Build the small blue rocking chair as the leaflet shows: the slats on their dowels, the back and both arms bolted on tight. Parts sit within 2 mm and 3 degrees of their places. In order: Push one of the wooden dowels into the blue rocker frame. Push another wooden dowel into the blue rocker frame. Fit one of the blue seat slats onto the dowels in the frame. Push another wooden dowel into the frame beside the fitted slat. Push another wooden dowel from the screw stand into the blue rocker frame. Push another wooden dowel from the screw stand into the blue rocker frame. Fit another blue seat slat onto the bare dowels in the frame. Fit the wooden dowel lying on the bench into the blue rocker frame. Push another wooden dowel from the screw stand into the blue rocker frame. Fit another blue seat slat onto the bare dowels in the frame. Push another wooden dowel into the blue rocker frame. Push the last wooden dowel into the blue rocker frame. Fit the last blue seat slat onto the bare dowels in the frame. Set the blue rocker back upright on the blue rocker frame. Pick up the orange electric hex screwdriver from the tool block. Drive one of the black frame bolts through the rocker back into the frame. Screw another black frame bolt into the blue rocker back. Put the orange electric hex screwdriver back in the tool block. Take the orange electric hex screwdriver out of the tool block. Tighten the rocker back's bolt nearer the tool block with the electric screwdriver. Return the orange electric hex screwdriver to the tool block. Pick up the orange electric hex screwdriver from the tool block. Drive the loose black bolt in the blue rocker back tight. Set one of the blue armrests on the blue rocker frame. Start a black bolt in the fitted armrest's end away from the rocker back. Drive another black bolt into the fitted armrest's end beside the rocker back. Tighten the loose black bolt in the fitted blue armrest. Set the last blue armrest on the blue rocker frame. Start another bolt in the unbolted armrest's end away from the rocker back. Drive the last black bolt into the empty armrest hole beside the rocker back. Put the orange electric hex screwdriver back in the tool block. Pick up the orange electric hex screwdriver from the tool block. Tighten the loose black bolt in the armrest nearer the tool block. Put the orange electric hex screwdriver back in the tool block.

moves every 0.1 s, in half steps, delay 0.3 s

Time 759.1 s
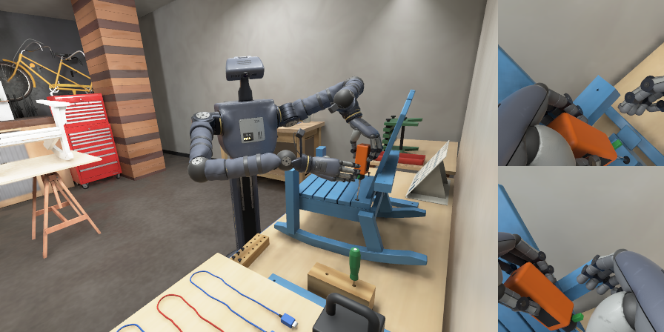C518 R582571456582528549552498414065t515507624i521587625m504587625r488588622l472589609e450567463 L597565461492600501435494576036t515478624i520427625m504427625r487428622l472431609e623506551

L492498503500500494500t500467489i500518495m500510497r501505499
L489498503500500494500
L489498503499500496500
L489498503499500496500
L490498504497500494500
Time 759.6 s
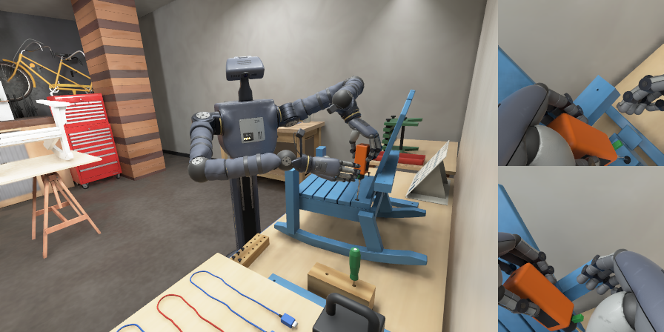C518 R582571456582528549552498414065t515507624i521587625m504587625r488588622l472589609e450567463 L596565461495600501435496576036t514478624i521427625m504427625r488428622l472431609e623505550

hold
hold
hold
R514504506501498499500t500503500i500497500m500497500r500497500l500497500
R528510511504498496500t500507500i500496500m500498500
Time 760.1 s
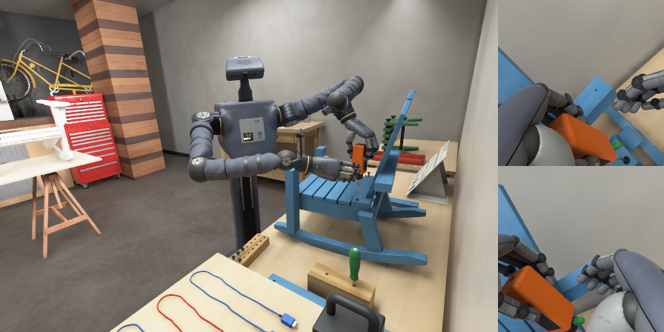C518 R582571456582528549552498414065t515507624i521587625m504587625r488588622l472589609e450567463 L595565462498600499435499576036t514479624i521427625m504427625r488428622l472431609e622505549

R535512516506498497500t500502500i500498500m500497500l500499500
R534512514506498497500t500508500i500495500m500497500l500500499e533504507
R533510516t500498500i500501500m500499500e531506508
R530510518t500498500i500501500e530514513
R528508520e531518514
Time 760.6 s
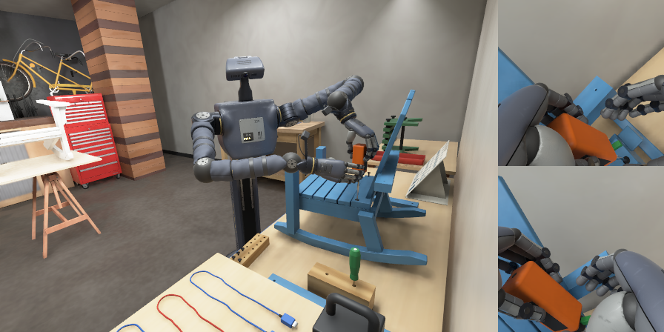C518 R588573458582524552553500415057t515512624i521583625m504584626r488585622l473587609e456568464 L595565462498600500435499576036t514479624i521427625m504427625r488428622l472431609e622505549

R528508520l500500501e530518516
R528508520e530518516
R530508518e530514516
R528508517
R525508517
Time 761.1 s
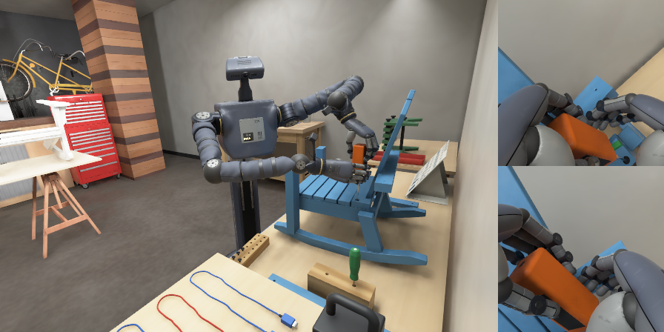C518 R596575463582524552553500415059t515510624i521584625m504584626r488585622l473587609e464572467 L595565462498600500435499576036t514478624i521427625m504427625r488428622l472431609e622505549

R516504513
R504500504
hold
hold
hold
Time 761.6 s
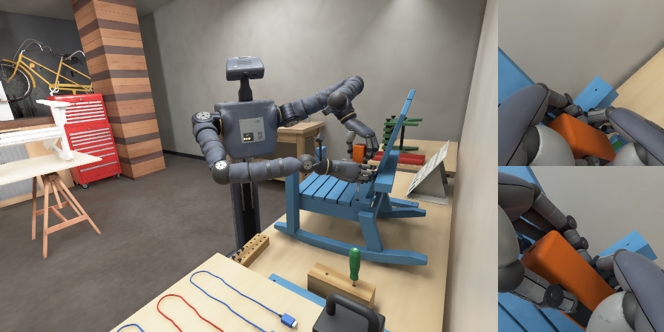C518 R602577467582524552553500415059t515510624i521584625m504584626r488585622l473586610e470574470 L595565462498600500435499576036t514479624i521427625m504427625r488428622l472431609e622505549

Lt502468489
R499498501
hold
hold
R499500501
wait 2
Rt502516500i500486500m500487500r500486500l498493501
Rt502525500i502492502m499490502r497490502l497492501
Rt505536493i501481497m500482495r498482497l498492501
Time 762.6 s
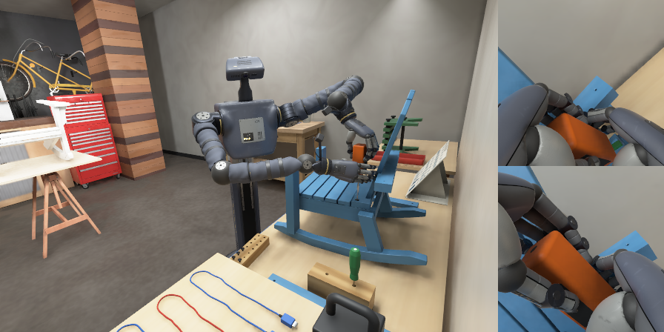C518 R601577467582524552553500415059t515510624i521584625m504584626r488585622l473586610e470574470 L595565462498600500435499576036t514478624i521427625m504427625r488428622l472431609e622505549

Rt506540486i501482496m501482494r500482495l500494500
Rt506540480i500482495m501483493r502483495l501494499
Rt505538478i499483494m501484492r502484493
Rt504538476i499483493m500484492r502485492l501495499
Rt503538475i498483493m500484492r502485491
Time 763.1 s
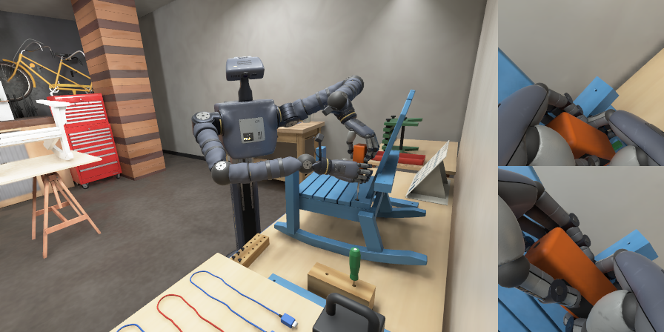C518 R602577467582524552554500416019t518533623i523566624m504568624r486562619l471576611e470575471 L595565462498600499435499576036t515478624i521427625m504427625r488427622l472431609e622505549

Rt503537475i498483493r502485491
Ri497484493r502485491
Ri498484493m501487494
Lt500467489i500520495m501511497r500506498
hold
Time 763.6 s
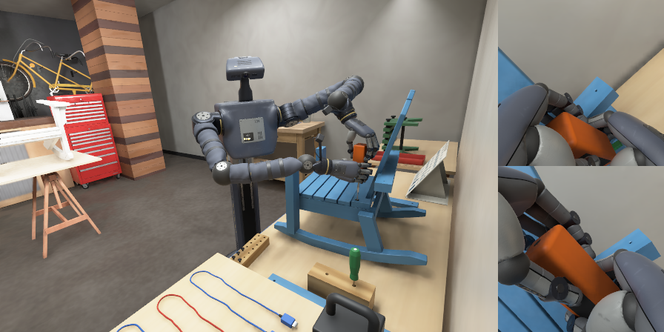C518 R602577468582523552554500416014t518534620i523562621m504564622r487556616l472570609e470575471 L595565462498600499435499576036t515478624i521427625m504427625r488428622l472431609e622505549

hold
R493502493 L499508501
R493508493 L499516501
R493508493 L500520503t500468489i499519495m500510497r500505499
R496510493 L500522503503500500500
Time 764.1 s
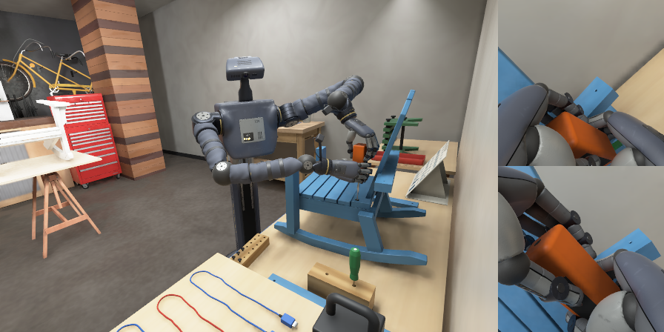C518 R602577468582523552553500415013t518533619i524561620m505562622r487555616l472570609e470575471 L595565461498600499435499576036t515478624i522427625m504427625r488428621l472431609e622505549

L503522503
Ri497486494 Li499516496r500505499
Ri497486494m500494497r503483491 Lt506466489
Ri497486493m500492495 Lt507465488i498517495r501504499
Rt502535479i498485493m500491494
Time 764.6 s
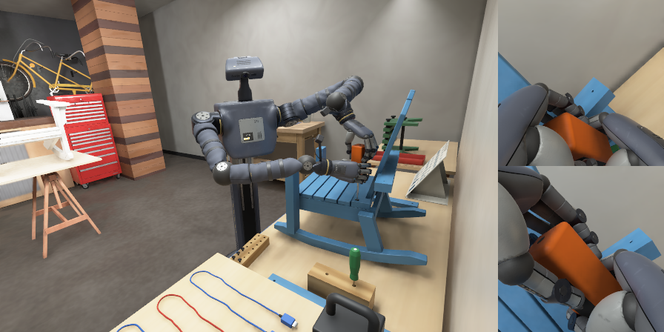C518 R602578468583523551553498415007t519536618i524559619m505557619r486557616l472570609e471576472 L594566461498600498436500577036t511479624i522429625m505427625r487426621l472431609e622505549

Rr499483490
R491504489i498486493 L508512506
R491498489 L508502506e497492503
R491496489 L508500503t506464487m499511497
L506498503t506464488
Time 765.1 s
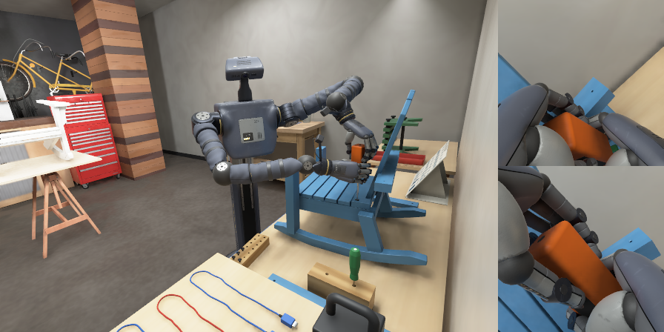C518 R602578468582524551553499415006t519536618i524558618m506556617r489557616l472570609e471576472 L594566461498600499436500577036t512479624i522429625m505427625r488425621l472431609e622505549

R487494490
hold
hold
Rt501528486i498490496m500494497r501488494 L506496506t506466489i499517496
Rt500510496i499496499m500498499r500495498
Rt500499500i500501500m500501500r500501500l500501500 Lt505467489i499517496m500511497r500504500
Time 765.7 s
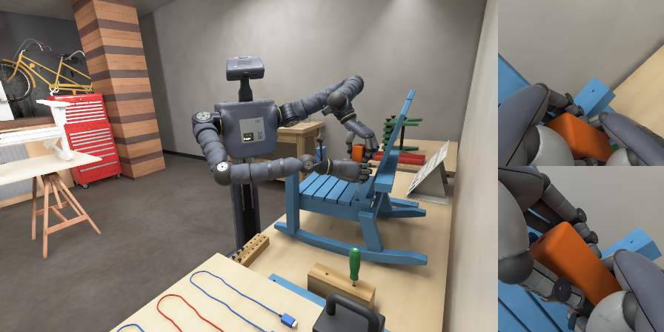C518 R603578468582524552553499415006t519536618i523558617m506555617r488557616l472570609e471575471 L594565461498600500436499577036t512479624i522429625m505427625r488425621l472431609e622504549

Rt500498500i500501500m500502500r500502500l500503500 Lt504468490i498516496m500510497
Rt500498500i501502500m500503500r500503500l500504500 Lt504469490
Rt500498500i501502500m500503500r500503500l500505500 Lt503469490r500505499
Rt498483504i501518506m500519505r500514503l500513500 Lt503470491i498515496
Rt497474505i499525506m499523506r500521505l500515500
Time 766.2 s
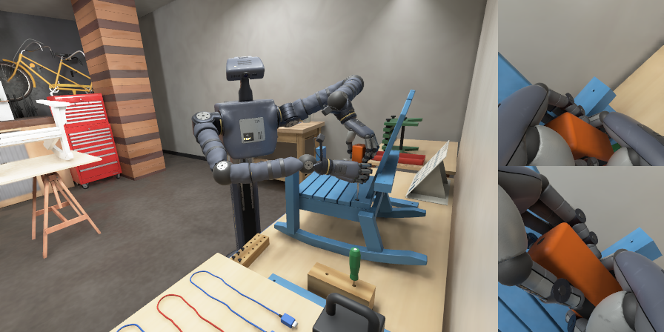C518 R603577468582524552554500416012t518532619i524560618m506558618r488559616l472571609e470574471 L594565461498600500436499577036t513479624i522428625m505427625r488425622l472431609e622504549

Rt497478504i498527505m499530504r500519504
Rt499489502i497512502m498518502r500514502 L499498501
Ri497501501m499505501l501500500 Lt503469490i499516495
hold
Rm499497501r500502500l501500500 Lt503468489i500517495
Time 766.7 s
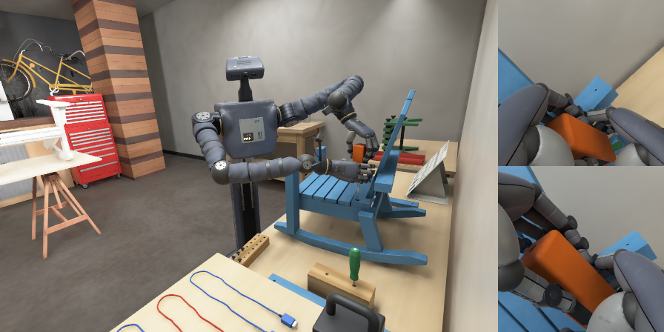C518 R601577466582524552553500415064t515508624i523588625m505586624r488580621l472589609e469574470 L595565462498600500435499576036t512479624i521428625m505427625r487426622l472431609e622504549

Rt499500500 Lt503465488i500518495m500511497
Lt503464487i499519495r501505499
Rl500501500
Rl500500499 Lt503465488
hold
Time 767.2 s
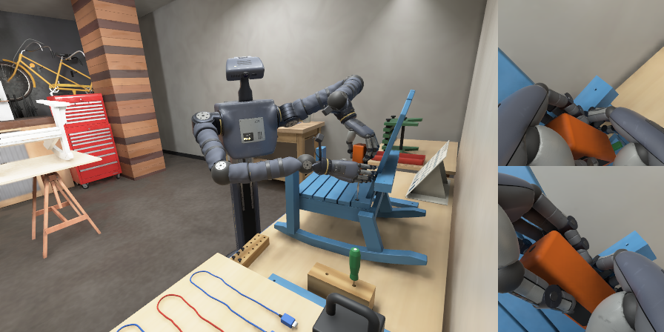C518 R601577467582524552553500415064t515508625i521586626m504586626r488586621l473589609e469574470 L595565462498600500435499576036t512479624i522428625m505427625r487426622l472431609e622504549

hold
R489498494l499502499
R475494486l499502499 Lt502466489i500518496
R463490477l499502499
R459490476l500502499
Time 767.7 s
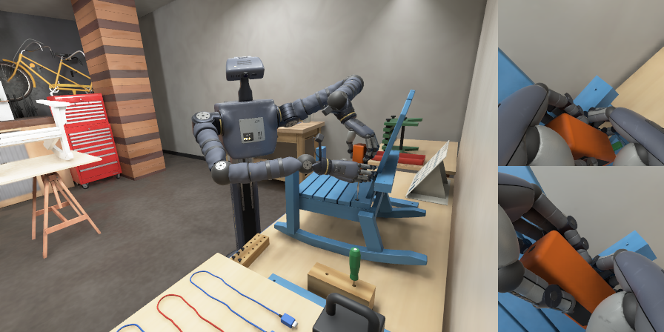C518 R601577467582524552553500415064t515507624i521586626m504586626r488586621l473585610e469574470 L595565462498600500435499576036t512478624i521428625m504427625r487426622l472431609e622504549

R460490475l500502499 Lt502467489i499517495
R462490476l500502499 Lt502468490i498516496m500510497r500505499
R460490477l500502499e462472479 Lt502469490
R460490477l499502499e460470480 Li499515496
R463490477l499503499e463470483 Lt503470491
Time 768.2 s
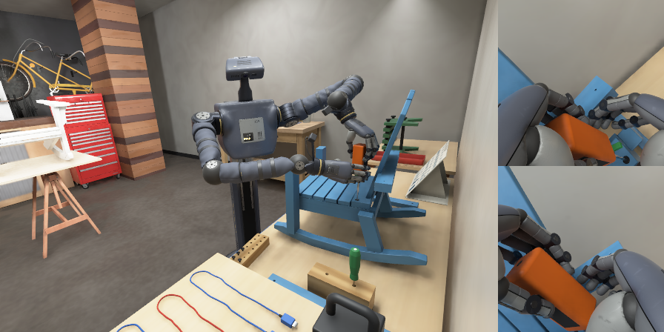C518 R592575460582524552553500415064t515508624i521586626m504586626r488586621l474583611e459570465 L595565462498600500435499576036t511479624i522429625m505427625r487425622l472431609e622504549

R466490480l499504499e469472486
R476494487e479478490
Re489486494
hold
Rl499503499
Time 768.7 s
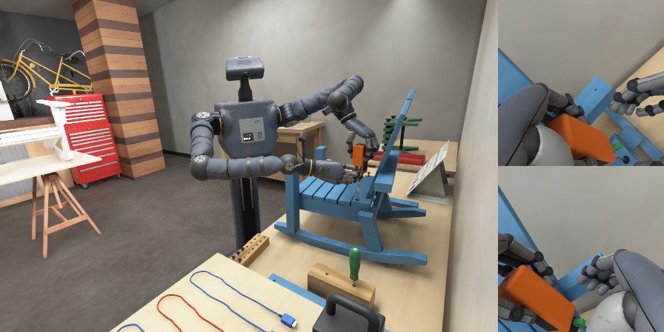C518 R582572454582524552553500415064t515507624i521586626m504586626r488586621l474582611e450563461 L595565462498600500435499576036t511479624i522428625m505427625r487426622l472431609e622504549

hold
hold
L499500501
hold
L500500500
hold
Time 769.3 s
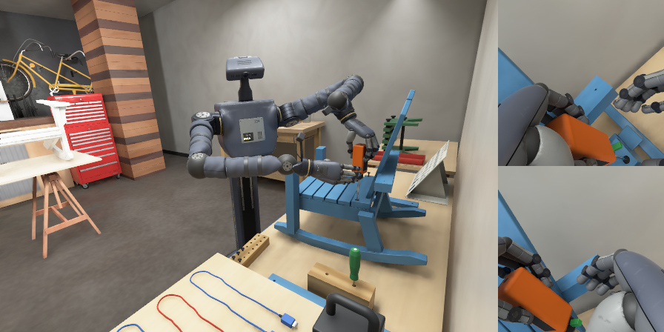C518 R582572454582524552553500415064t515507624i521586626m504586626r488586621l474582611e450563461 L595565462498600500435499576036t511479624i522429625m505427625r487426622l472431609e622504549

hold
L500500500500492500500
L500498500500484500500
L500498500500480500500
L500498500500480500500
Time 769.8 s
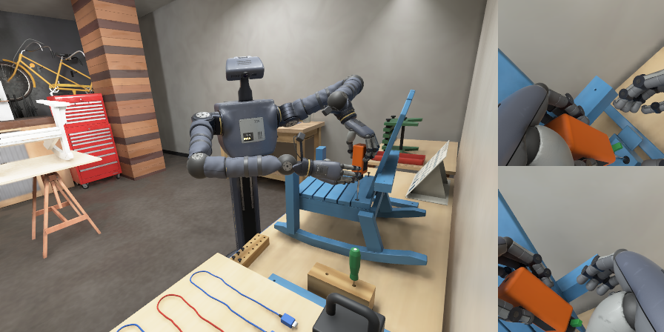C518 R582572454582524552553500415064t515507624i521586626m504586626r488586621l474582611e450563461 L595565462498600500435499576036t510479624i522429625m505427625r487425622l472431609e622504549

hold
Lt510469491i499512497r501506499
hold
hold
L500498500501490499500t512470491i498511497
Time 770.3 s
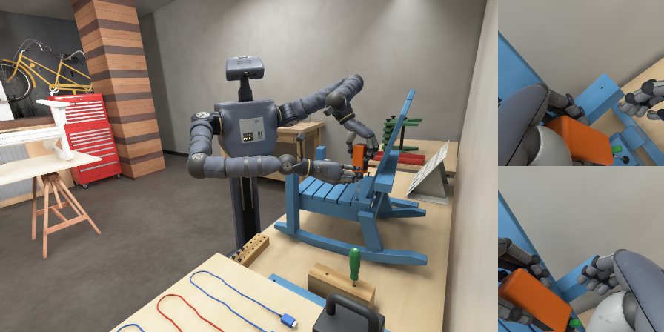C518 R582572454582524552553500415064t515507624i521586626m504586626r488586621l474582611e450563461 L595565462498600499426499567036t505479623i522431625m505426625r487423622l472431609e621503547

L500498500501482499500
L500498500500478500500
L500498500500478500500t515469491
Lt517469491r500507498
Lt519469491
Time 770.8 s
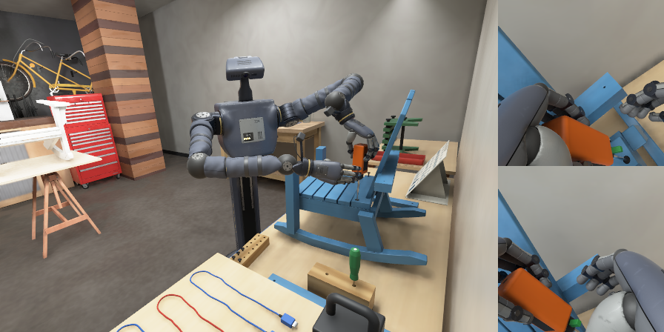C518 R582572454582524552553500415064t515507624i521586626m504586626r488586621l474582611e450563461 L595565462498600500421499562036t504479623i522431625m506426625r488422622l472431609e619503545

Lt520469491m498511497r500507498
Lt521469491r500506499
hold
L500498500500496500500t523469491i499509498
L500498500500506500500
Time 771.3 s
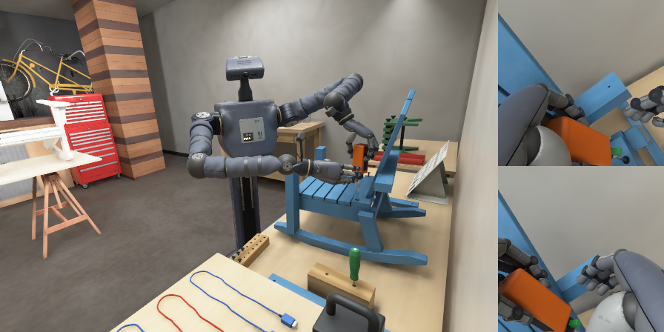C518 R582572454582524552553500415064t515507624i521586626m504586626r488586621l474582611e450563461 L595565461498600499418499557036t503479623i522432625m506426625r487422621l472431609e619502543

L499498501500520500500
L499498504501526499500t523469491r499505499e510502521
L499498504501526499500
L497500503500526500500t518469491i498513497r500504499
L497500500500524500500
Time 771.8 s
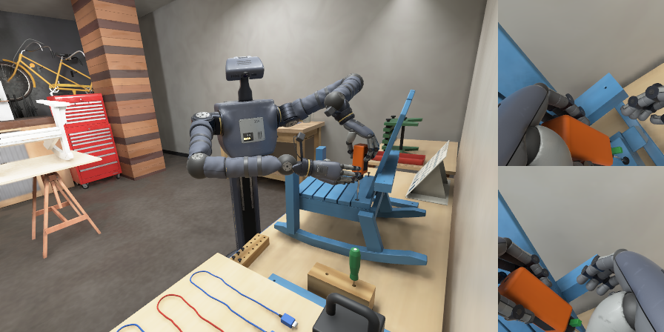C518 R582572454582524552553500415064t515507624i521586626m504586626r488586621l474582611e450563461 L595565461498600499425499566036t508479624i522430625m505426625r487423621l472431609e621503547

L499500501500514500500t512470491i498516496r501503500
L500500500500504500500t509471491
Lt507472491
hold
Lt506473492m500510497r500503500
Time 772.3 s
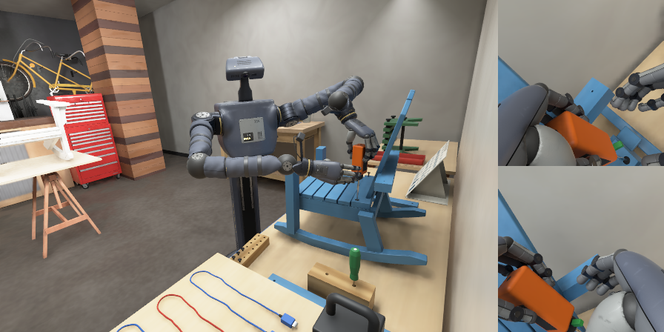C518 R582572455582524552553500415064t515507624i521586626m504586626r488586621l474582611e450563461 L595565462499600500441499581037t517478624i522427626m504426625r487427621l472431609e623506551

Lt506472491
hold
Lt514469491i499513497m499511497r501505499
hold
hold
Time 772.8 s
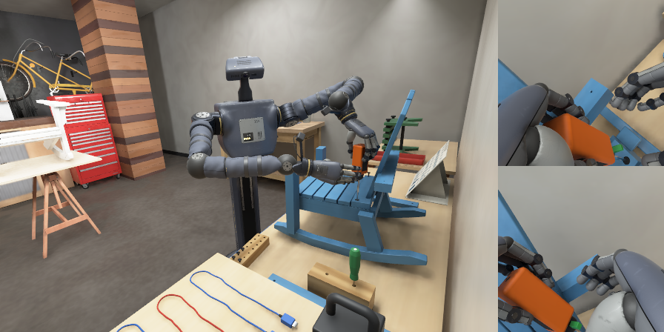C518 R582572454582524552553500415064t515507624i521586626m504586626r488586621l474582611e450563461 L595565462499600500442499581036t508479624i522430625m505426626r486424622l472431609e623506551

hold
hold
Lt512470491i498513496
hold
L499500501500502500500
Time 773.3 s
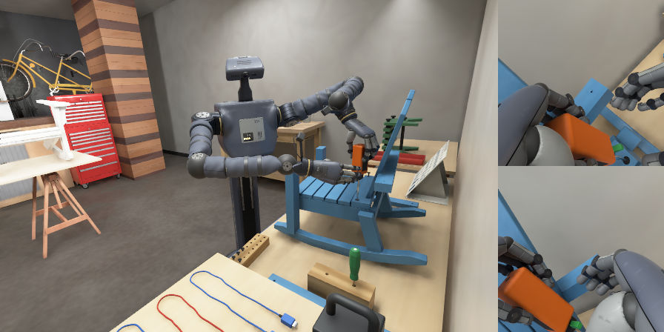C518 R582572454582524552553500415064t515507624i521586626m504586626r488586621l474582611e450563461 L595565462499600500441499581037t512479624i522429626m504426626r487426622l472431609e623506551

L499500501500512500500
L500498503500522500500t510468490i499515496
L500498503500526500500i499516496m500511497
L499498501500522500500t507467489i499517495
Lr501504499
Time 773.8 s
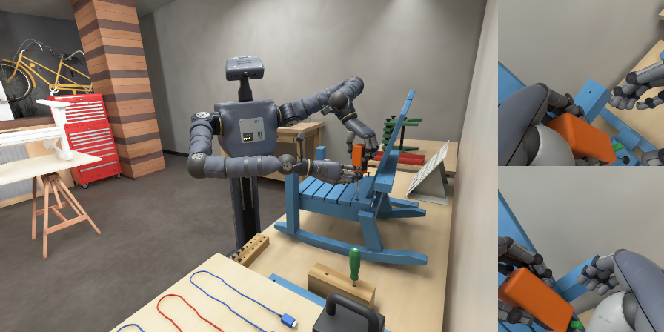C518 R582572454582524552553500415064t515507624i521586626m504586626r488586621l474582611e450563461 L594565462499600500447499585037t514479624i522428625m504426625r487427621l472431609e624507553

L500498500500502500500t506468490
Li498516496
hold
hold
L499500501500510500500
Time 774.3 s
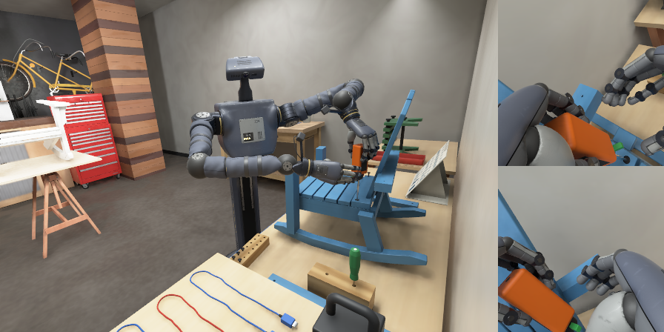C518 R582572454582524552553500415064t515507624i521586626m504586626r488586621l474582611e450563461 L594565462499600500459499591037t513479624i522429625m505426626r487426621l472431609e626509555

L497500503500520500500t508469490i499515496r501504499e504502513
L499498504500526500500
R500500500 L500498503500524500500t507470491
L500500500500514500500
hold
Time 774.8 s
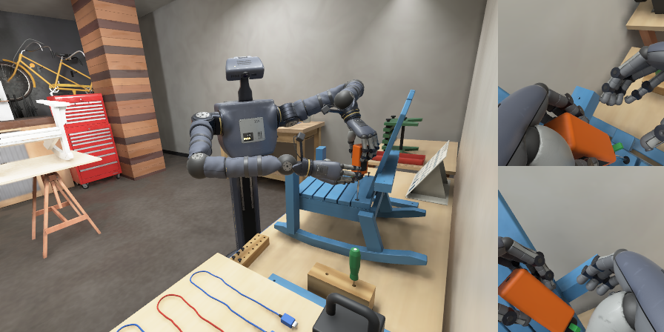C518 R582572454582524552553500415064t515507624i521586626m504586626r488586621l474582611e450562461 L594565463499600501469499595037t513479624i522429625m505426626r487426621l472431609e627509557

hold
Lt506470491r501503500
hold
hold
hold
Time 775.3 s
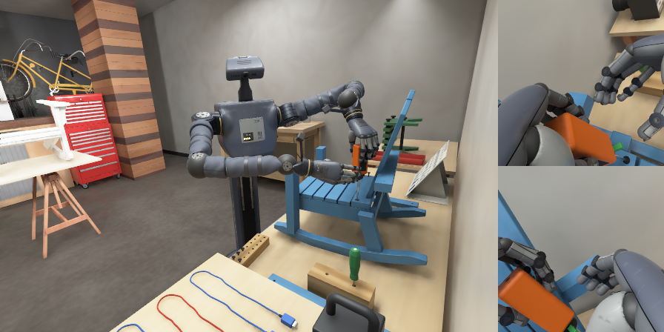C518 R582572454582524552553500415064t515507624i521586626m504586626r488586621l474582611e450562461 L594565463499600501478499598037t512479624i522429625m505426626r487426621l472431609e627510558

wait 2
L500500503500512500500
L500500503500522500500
L500500503500526500500t504470491r501504499
L500500503500526500500
L499500501500518500500t501469490i499516496
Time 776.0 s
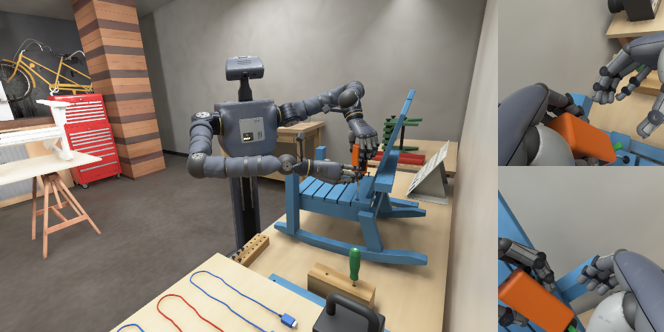C518 R582572454582524552553500415064t515507624i521586626m504586626r488586621l474582611e450562461 L594565463499600501486499599037t514479624i522428625m504427626r487427622l472431609e628512559

hold
hold
Lt499468490i499517496
L500500500500502500500
L501500501500512500500
L500500503500522500500t498469490
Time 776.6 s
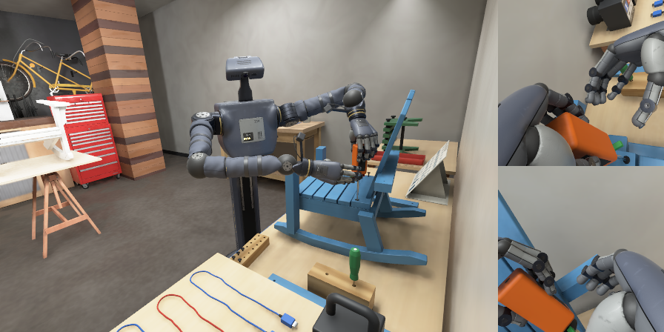C518 R582572454582524552553500415064t515507624i521586626m504586626r488586621l474582611e450562461 L594565463499600501499499600036t515479624i522428625m504427625r487427621l472431609e628513560

L500500503500528500500
L500500503500528500500t495470490e501506501
L499500501500518500500
Lt490471490m501508497r500502500
hold
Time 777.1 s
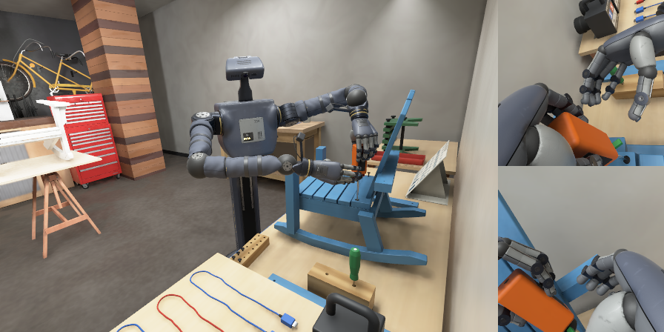C518 R582572454582524552553500415064t515507624i521586626m504586626r488586621l474582611e450562461 L594565464499600501516499599036t519478625i520427626m503428625r488429621l472431609e629515561

Lt488472490r500502500
Lt487472490r500502500
L500500500501494499500t487471490
L499500499501484499500r500503500
L499500499500480500500
L499500499500478500500
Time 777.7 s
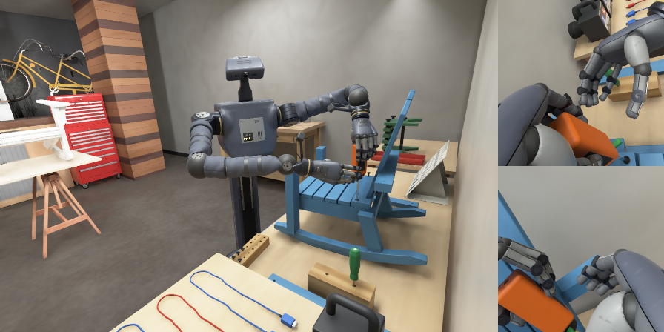C518 R582572454582524552553500415064t515507624i521586626m504586626r488586621l474582611e450562461 L594565464499600501515499599036t517478624i520427626m503428625r487430621l472431609e629515561

L500500500501478501500
L500500500501478501500t492471490i501516496r501506498e494486494
hold
L497500500500496500500i501513497m501509498
L500500500t497470491r500506499
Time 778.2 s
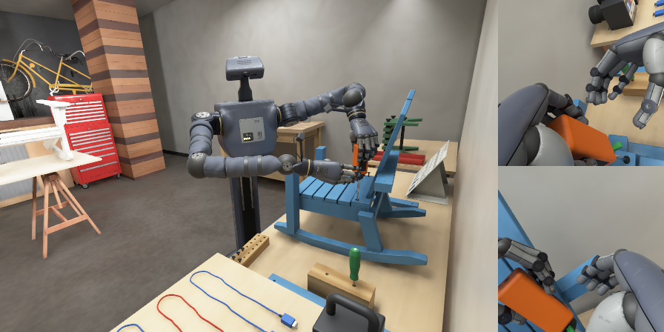C518 R582572454582524552553500415064t515507624i521586626m504586626r488586621l474582611e450562461 L594565463499600501493499600036t509479624i521429625m504427625r487426622l472431609e628512560

hold
hold
Lt498471491
L499500501501498499500
L497500500501488499500
L499500499500480500500t500471491
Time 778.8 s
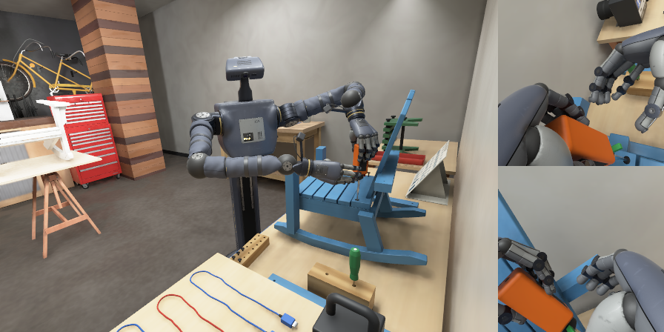C518 R582572454582524552553500415064t515507624i521586626m504586626r488586621l474582611e450562461 L594565463499600500491499600036t508479624i522429625m504427625r488426622l472431609e628512560

L501500499500478500500
L500500500501482501500
Lt503471492i499511497r500507498
hold
Lt505472492
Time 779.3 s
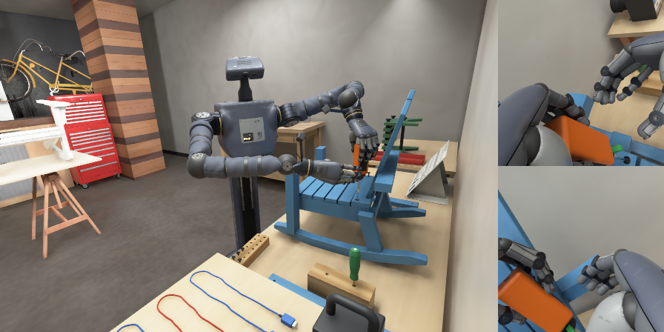C518 R582572454582524552553500415064t515507624i521586626m504586626r488586621l474582611e450562461 L594565463499600500477500597036t506479624i522430625m504427626r488424622l472431609e627510558

hold
L500500500500494500500
L500500500500484500500t505470491r500506499
L500500500500478500500
L501500499501476499500t508470491
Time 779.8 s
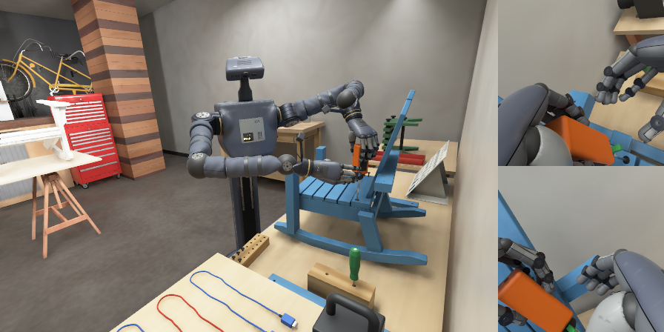C518 R582572454582524552553500415064t515507624i521586626m504586626r488586621l474582611e450562461 L594565463498600500475499597036t507480624i522430625m505427625r488424621l472431609e627510558

L501500499501480499500
Lt512470492r499507499
L501500501501496501500
Lt515470492m499510497
hold
